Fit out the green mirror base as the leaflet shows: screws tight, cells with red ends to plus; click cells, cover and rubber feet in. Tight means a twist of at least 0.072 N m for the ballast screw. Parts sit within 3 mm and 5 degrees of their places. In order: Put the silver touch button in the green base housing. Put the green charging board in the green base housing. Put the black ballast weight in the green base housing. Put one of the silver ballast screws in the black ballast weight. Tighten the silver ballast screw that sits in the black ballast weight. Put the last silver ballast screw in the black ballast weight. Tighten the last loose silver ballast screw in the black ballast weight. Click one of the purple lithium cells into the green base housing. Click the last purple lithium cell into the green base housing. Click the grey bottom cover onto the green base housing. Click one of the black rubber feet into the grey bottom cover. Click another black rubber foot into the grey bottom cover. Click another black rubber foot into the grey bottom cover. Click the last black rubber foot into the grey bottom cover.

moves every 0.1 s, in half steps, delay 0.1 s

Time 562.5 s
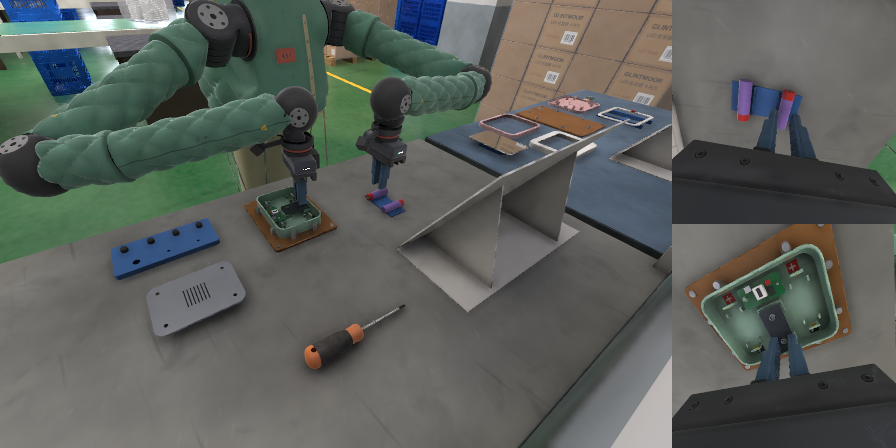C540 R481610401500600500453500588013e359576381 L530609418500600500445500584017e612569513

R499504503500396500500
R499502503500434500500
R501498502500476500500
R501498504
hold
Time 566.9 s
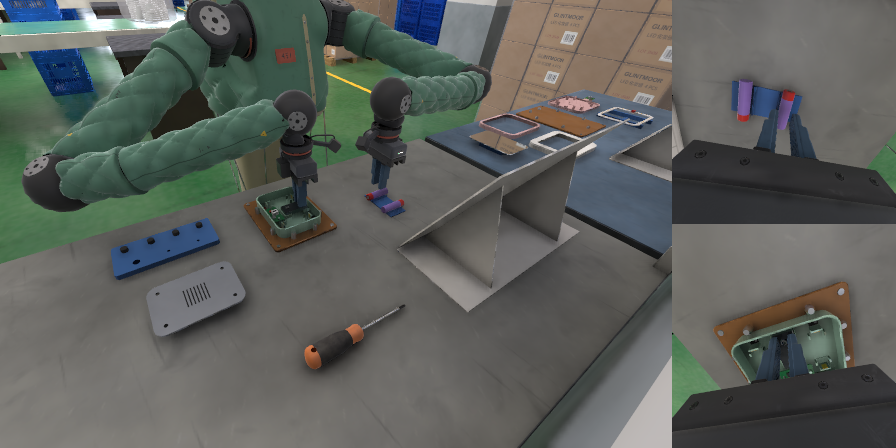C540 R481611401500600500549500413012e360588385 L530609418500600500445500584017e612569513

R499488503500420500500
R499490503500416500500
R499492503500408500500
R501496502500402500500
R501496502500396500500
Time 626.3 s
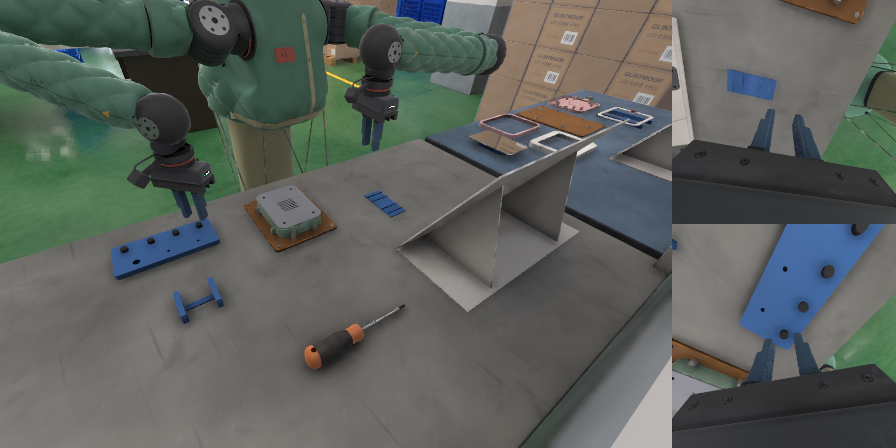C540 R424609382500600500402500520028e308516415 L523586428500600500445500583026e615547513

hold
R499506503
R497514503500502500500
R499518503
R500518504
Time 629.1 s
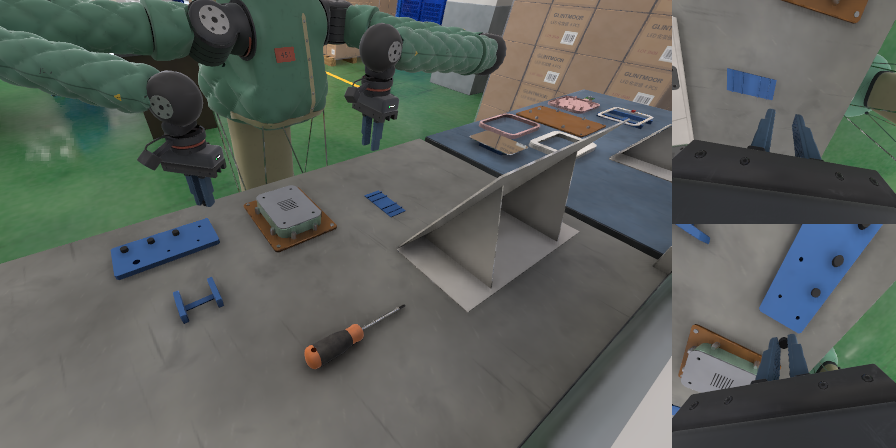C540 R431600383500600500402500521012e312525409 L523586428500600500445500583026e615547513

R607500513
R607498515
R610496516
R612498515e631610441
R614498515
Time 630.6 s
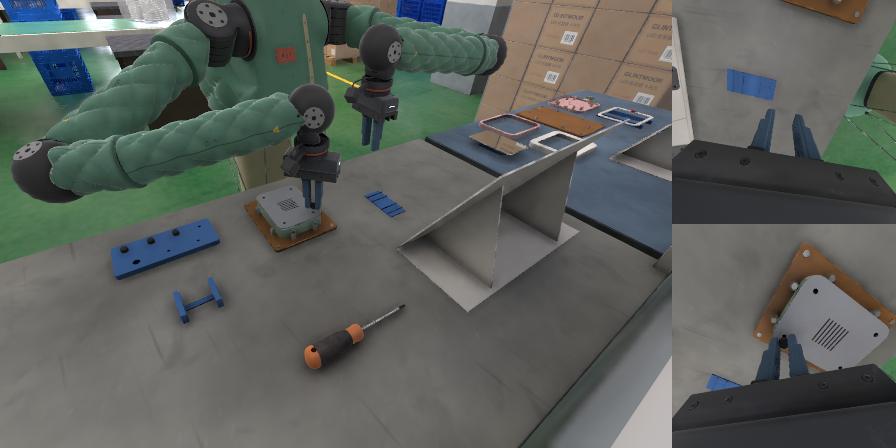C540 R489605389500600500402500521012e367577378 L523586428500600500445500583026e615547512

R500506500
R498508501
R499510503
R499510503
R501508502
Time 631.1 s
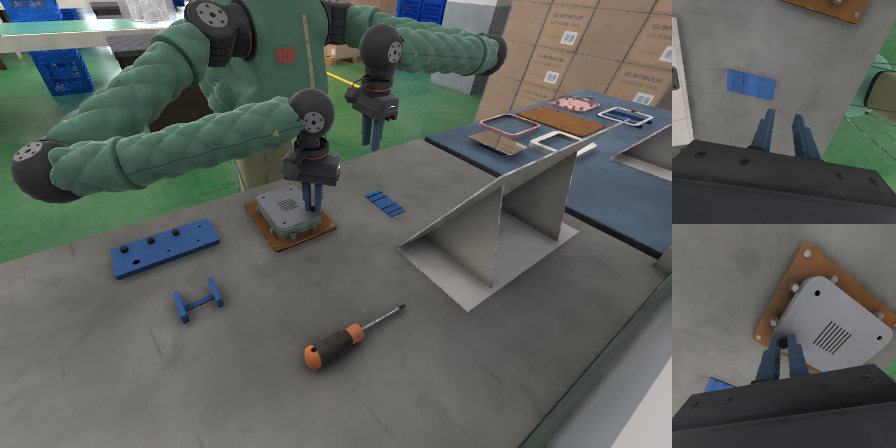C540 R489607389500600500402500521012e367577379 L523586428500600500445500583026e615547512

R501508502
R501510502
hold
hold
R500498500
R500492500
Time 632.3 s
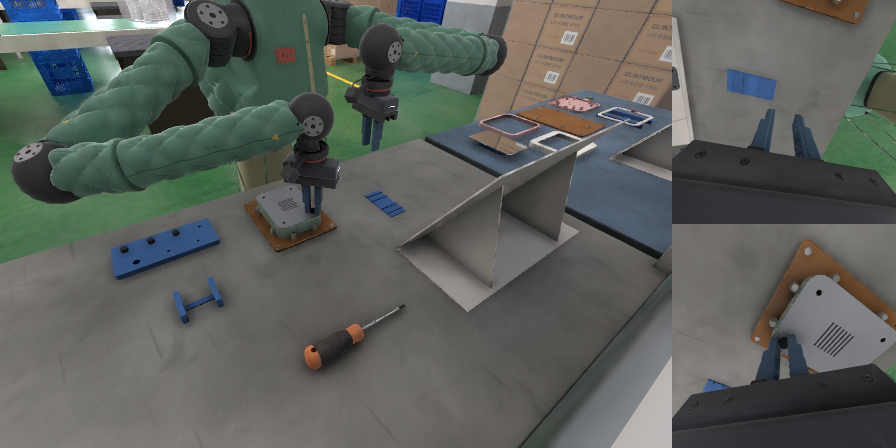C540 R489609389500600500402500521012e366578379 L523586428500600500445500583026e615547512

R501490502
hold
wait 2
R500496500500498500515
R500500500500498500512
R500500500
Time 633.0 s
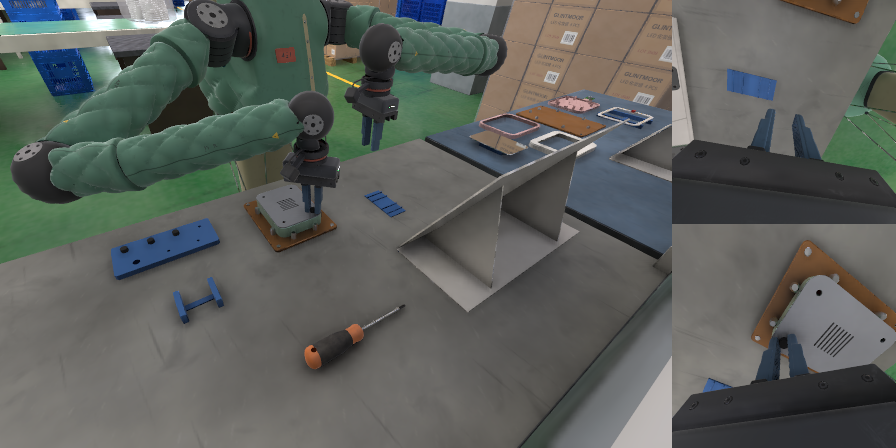C540 R489608389500600500402500520012e366578379 L523586428500600500445500583026e615547512

R501498502
hold
hold
hold
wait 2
R501488502
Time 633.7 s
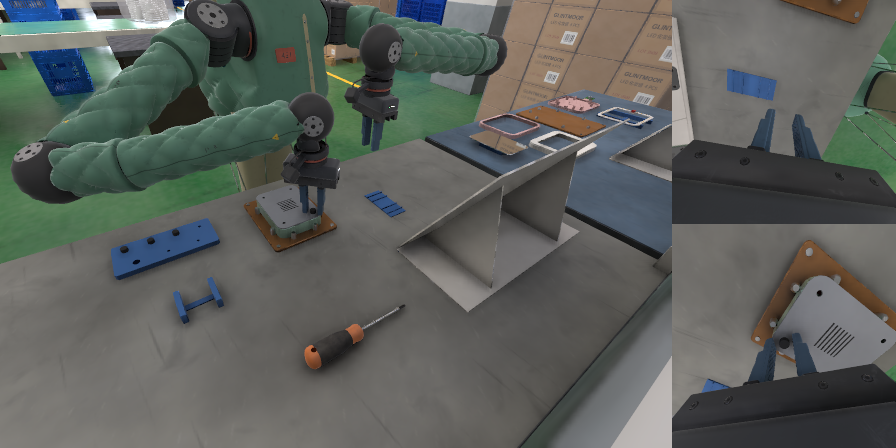C540 R489609389500600500402500520024e366578379 L523586428500600500445500583026e615547512

R498478501
R492466501
R478462498
R448472493
R418486488
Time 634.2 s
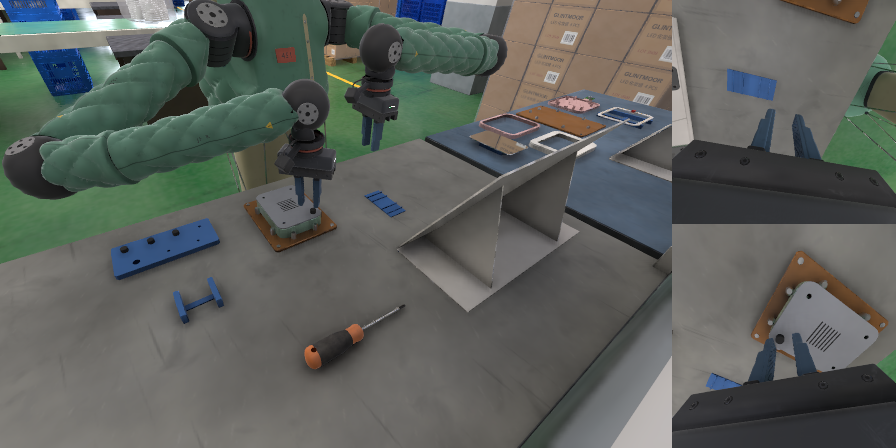C540 R486602388500600500402500520024e364575379 L523586427500600500445500583026e615547512

R399494485
R392496483500502500500
R394496484
R394496482
R394496482
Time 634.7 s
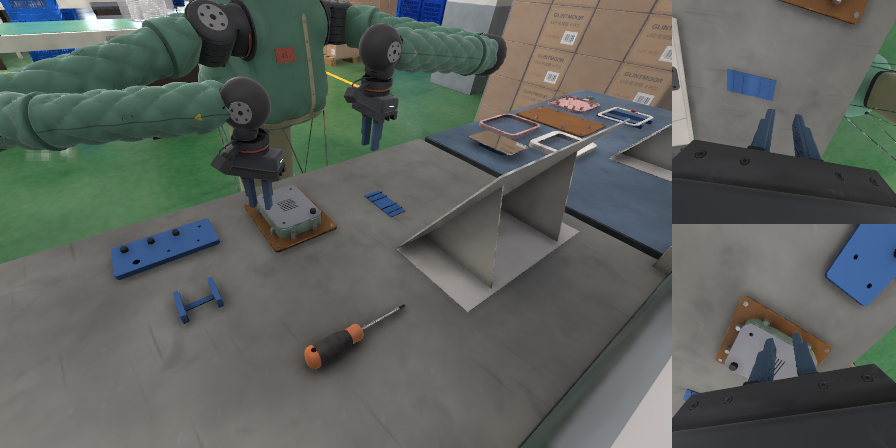C540 R458602383500600500402500520024e336557389 L523586428500600500445500583026e615547512

R392496483
R392496483
R392496483
R394496482e446404574
R401500484
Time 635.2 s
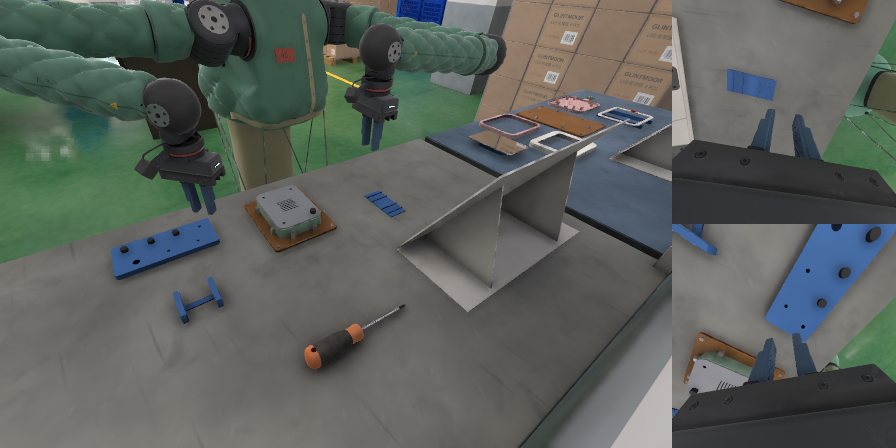C540 R429602378500600500402500521024e311524410 L523586428500600500445500583026e615547513

R419514487
R445528492
R474530495
R494522500
R500510504
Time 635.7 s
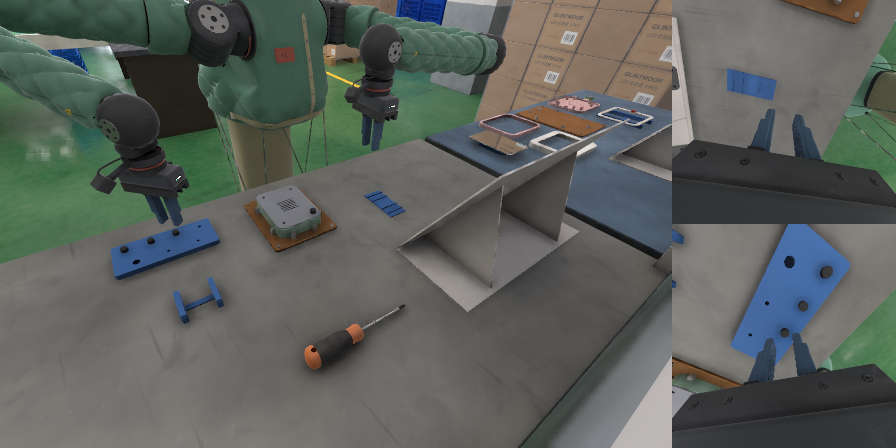C540 R414608375500600500402500520024e304510422 L523586428500600500445500583026e615547513

R500500504
hold
hold
R499504503
R501512502
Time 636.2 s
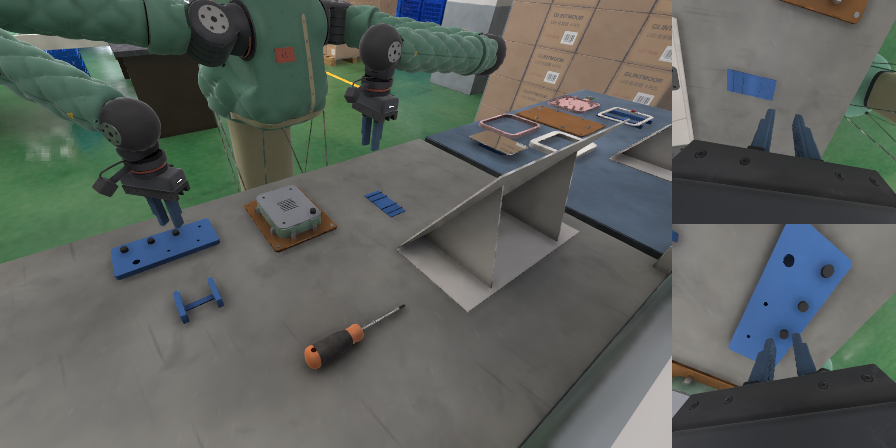C540 R414609375500600500402500521024e304510422 L523586428500600500445500583026e615547513

R501518502
R499518503
R500516504
R501512504
hold
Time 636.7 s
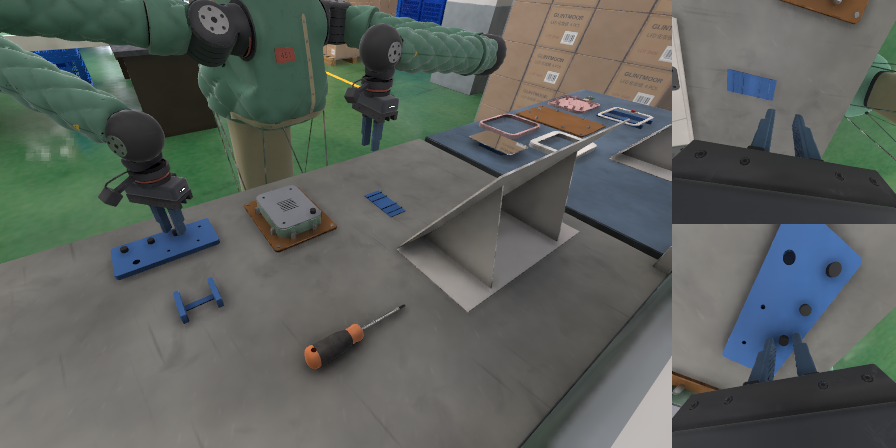C540 R414614375500600500402500521024e305511420 L523586428500600500445500583026e615547513

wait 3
R499496503500500500476
hold
hold
R501498502
hold
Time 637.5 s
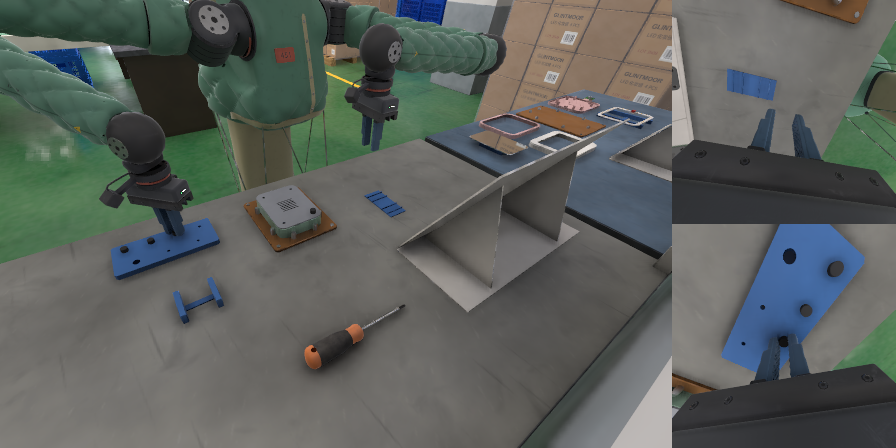C540 R414615375500600500402500521013e305512420 L523586428500600500445500583026e615547513

hold
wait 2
R501488502
R501478502
R499464503
R501452504
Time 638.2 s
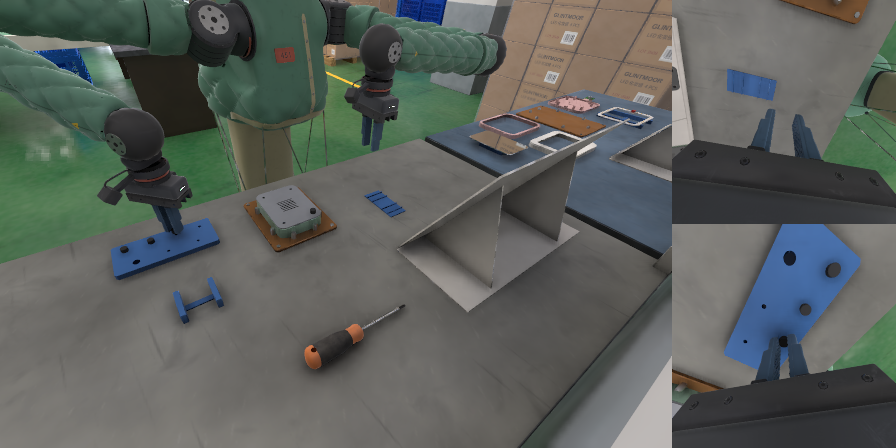C540 R414612375500600500402500521012e305511420 L523586427500600500445500583026e615547513

R513438512
R529438523
R556458538
R581482551
R593496560
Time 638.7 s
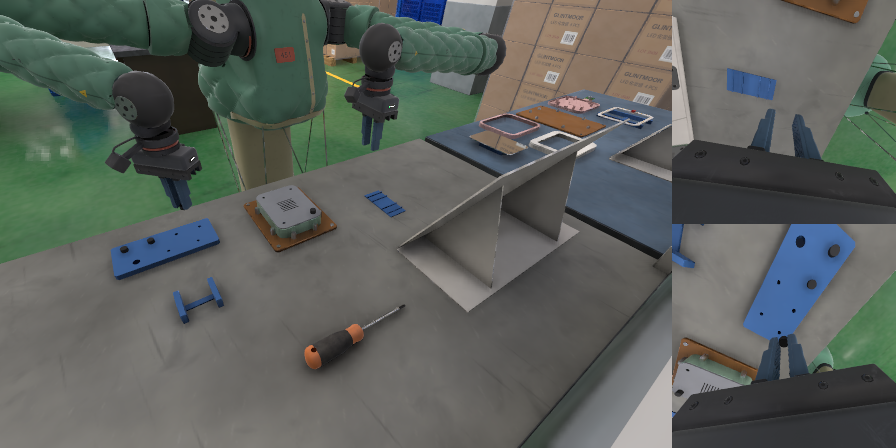C540 R423600381500600500402500521012e305512420 L523586428500600500445500583026e615547513

R593498560
R592498562
R593498564
R594498561
R594498561e610630425
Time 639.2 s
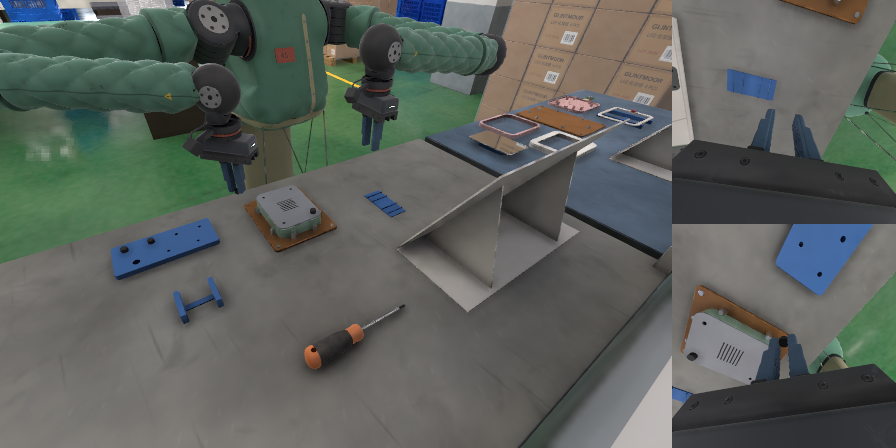C540 R448600397500600500402500521012e320539400 L523586428500600500445500583026e615547513

R594498561e617618431
R591498560
R575506552
R558514541
R531518524
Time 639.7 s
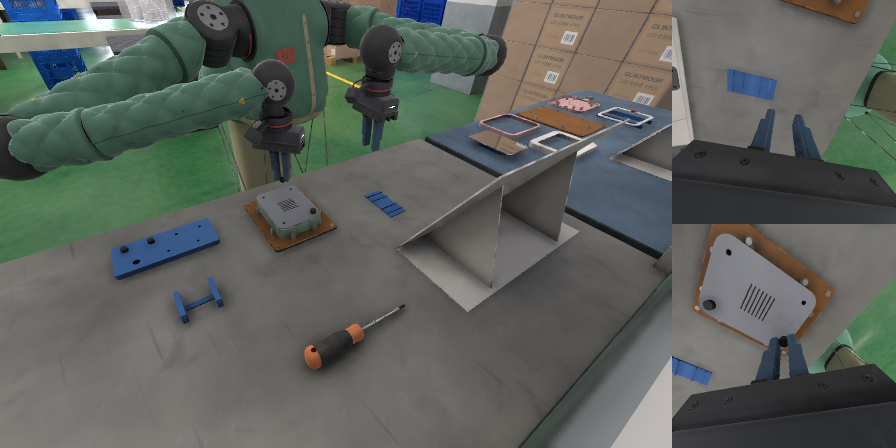C540 R471601411500600500402500521012e349568384 L524586427500600500445500583026e615547512

R511518511
R501512504
hold
hold
hold
R499502503
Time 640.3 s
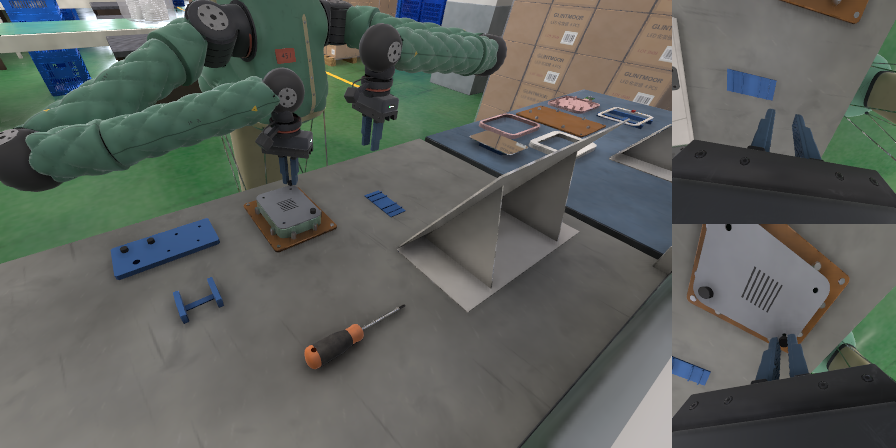C540 R474605413500600500402500521012e355573382 L523586428500600500445500583026e615547512

R498506501
R498510501
R499510503
R500510504
R501510504
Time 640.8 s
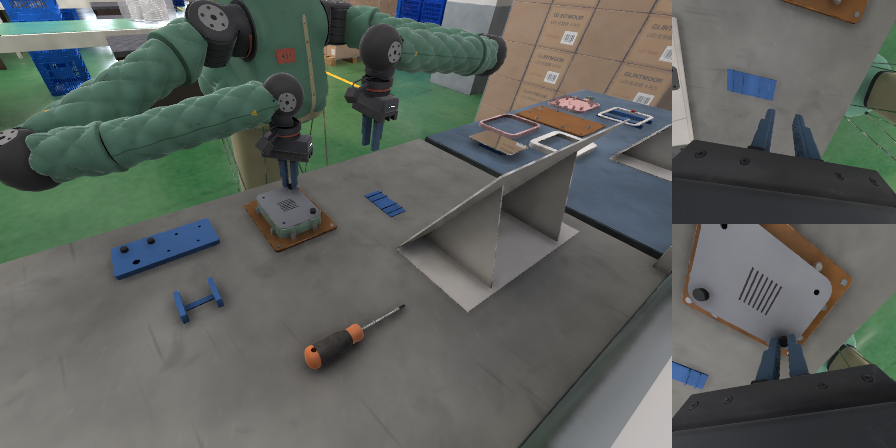C540 R473607413500600500402500521012e354574383 L523586428500600500445500583026e615547512

R501510502
R501508502
R501510502
hold
hold
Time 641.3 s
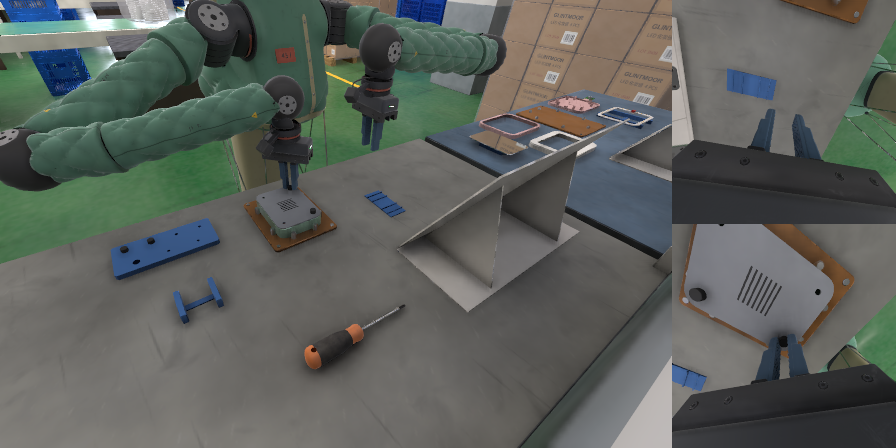C540 R473608413500600500402500521012e353574383 L523586428500600500445500583026e615547512

R501500502
R499492503
R499490503
hold
hold
hold
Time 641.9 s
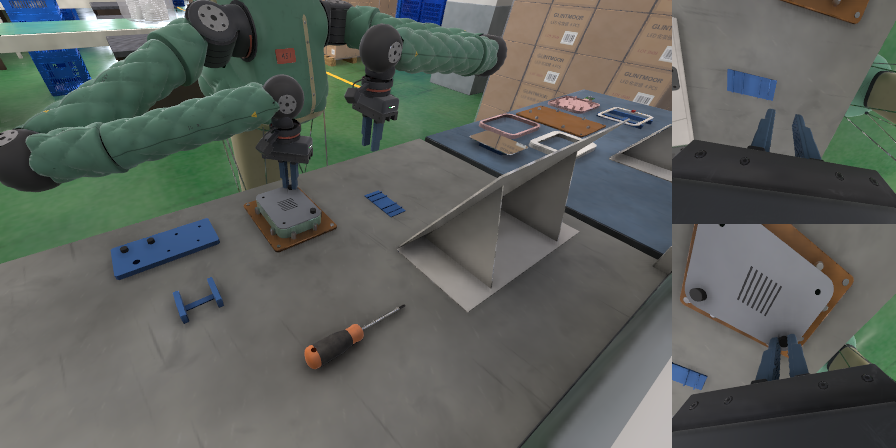C540 R473608413500600500402500521012e353574383 L523586427500600500445500583026e615547512

hold
R501498502498500501514
R501500502498500501512
R501500502
hold
hold
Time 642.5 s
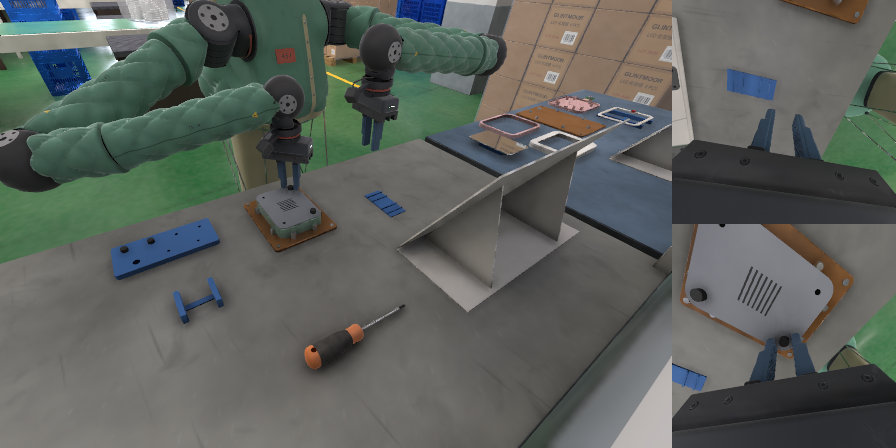C540 R473608413500600500402500520024e354574383 L523586428500600500445500583026e615547512

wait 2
R499488503
R499478503
R488468496
R472466485
R445476466
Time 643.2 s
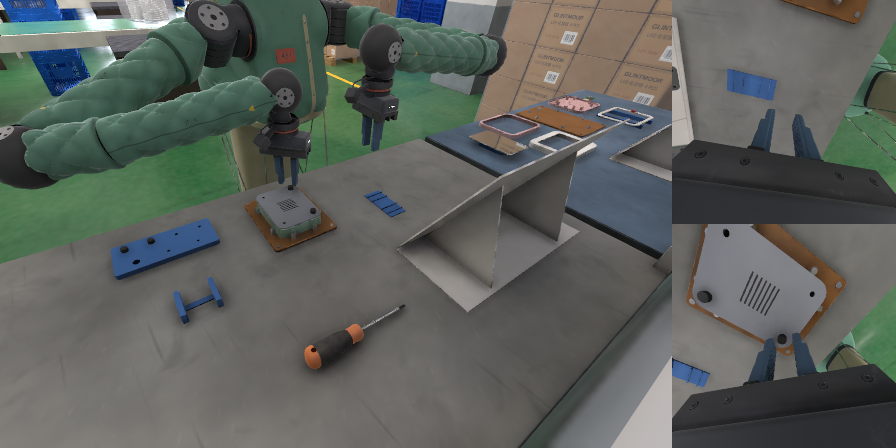C540 R472605412500600500402500520024e353572383 L523586427500600500445500583026e615547512

R421490454
R408494444
R403496440
R405496441
R405496441
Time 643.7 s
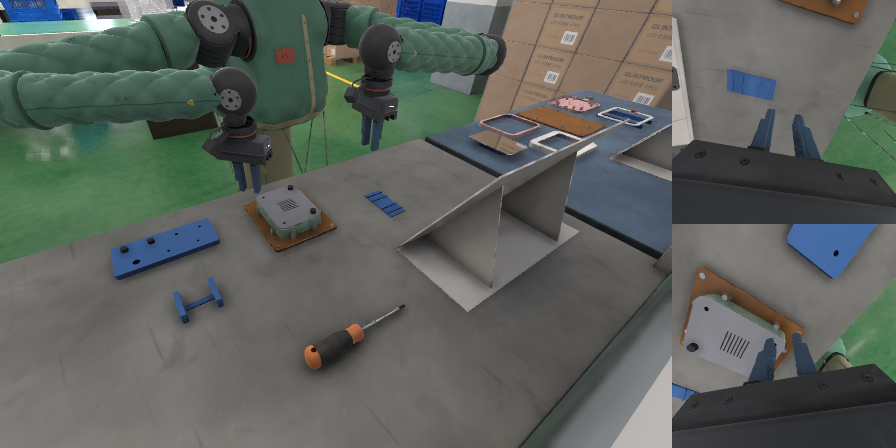C540 R449602398500600500402500520024e326548395 L523586428500600500445500583026e615547512

R404496439
R403496440
R400496439
R403494442e465426562
R406496443
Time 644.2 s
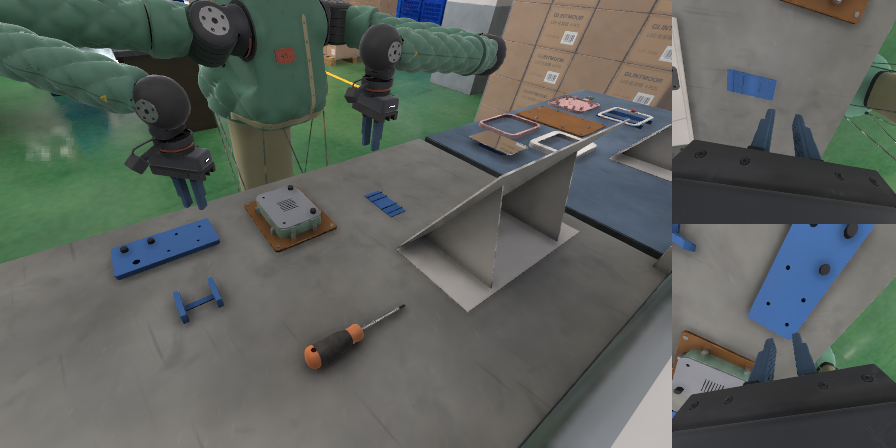C540 R426602382500600500402500520024e308516416 L523586428500600500445500583026e615547513

R408500442
R423514453
R446526468
R475528486
R492522497
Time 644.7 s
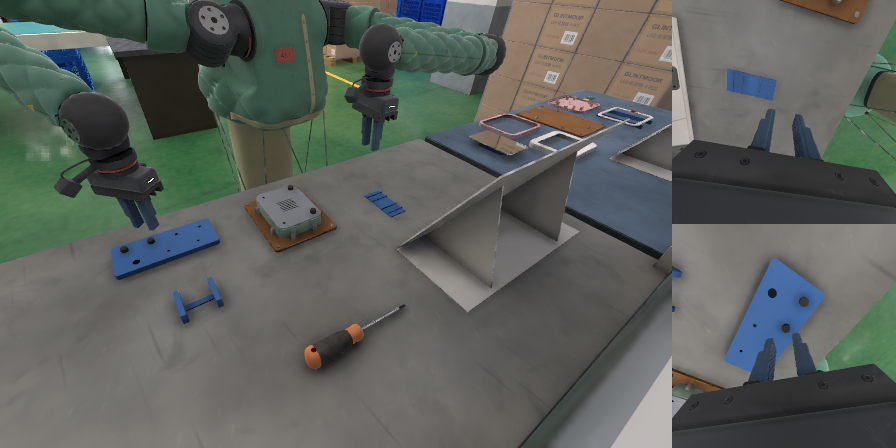C540 R404606369500600500402500521024e302503428 L523586428500600500445500583026e615547513

R499512503
hold
hold
hold
R501504502
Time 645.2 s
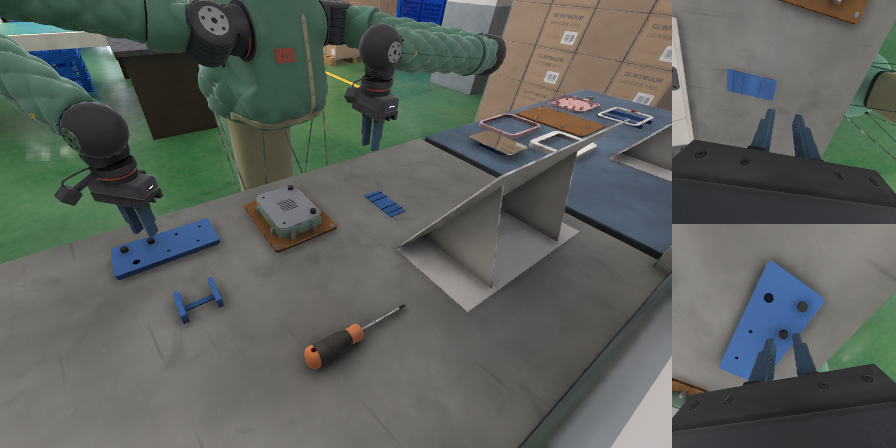C540 R403609368500600500402500521024e303503427 L523586428500600500445500583026e615547513

R501514502
R501518502500502500500
R501520502
R501516502
R501512504
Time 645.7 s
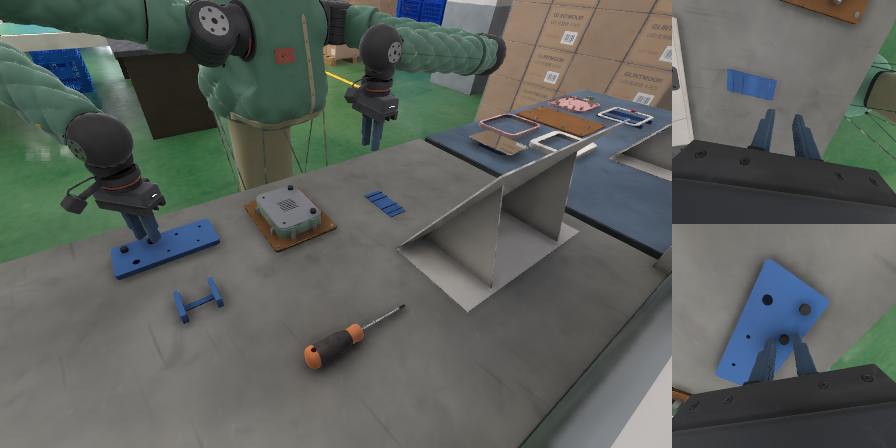C540 R403613368500600500402500521024e303504426 L523586427500600500445500583026e615547513

hold
R499498503
hold
hold
R501498502500500500476
hold
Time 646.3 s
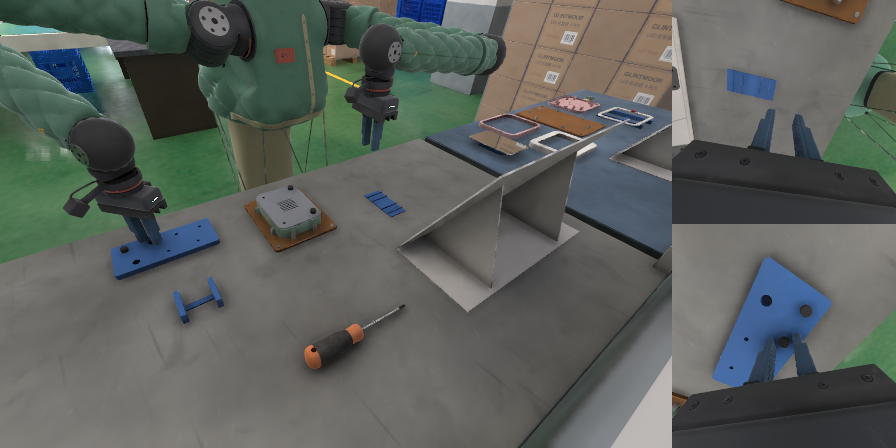C540 R403615368500600500402500521024e304505425 L523586428500600500445500583026e615547513

hold
hold
hold
hold
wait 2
R501486502
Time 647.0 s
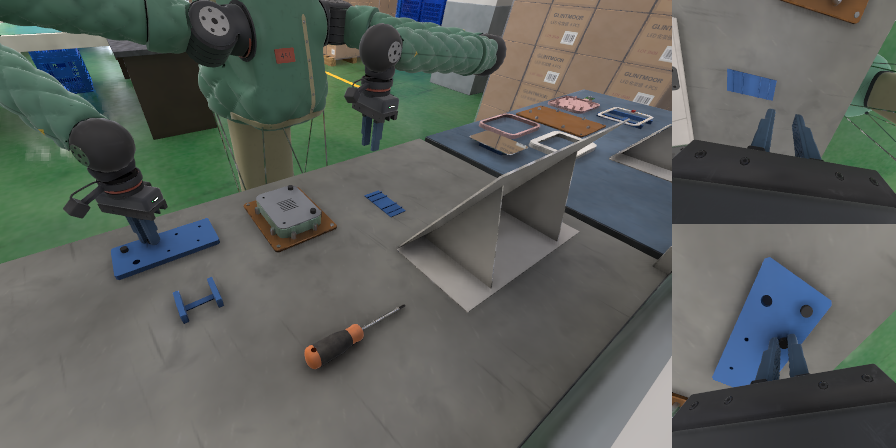C540 R403615368500600500402500521012e304505425 L523586428500600500445500583026e615547513

R501476502
R500464504
R501452504
R515440505
R535436507e502524484
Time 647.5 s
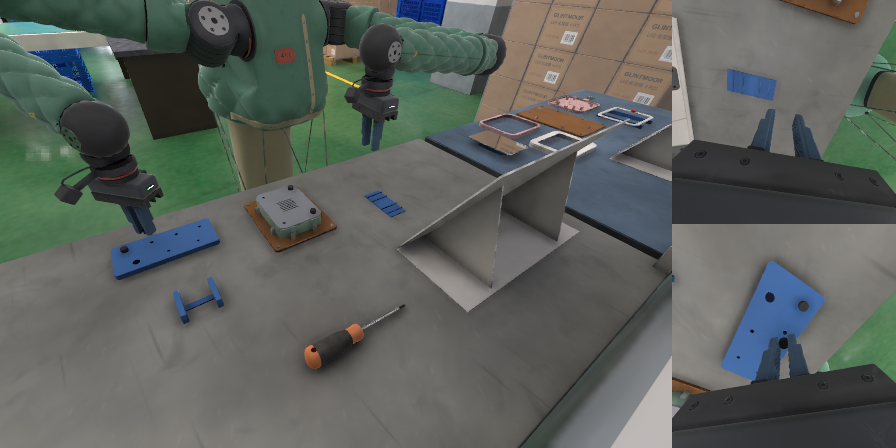C540 R404607368500600500402500522012e303503427 L523586428500600500445500583026e615547513

R568456514e517558452
R595484516
R608498517
R608498517
R610498522
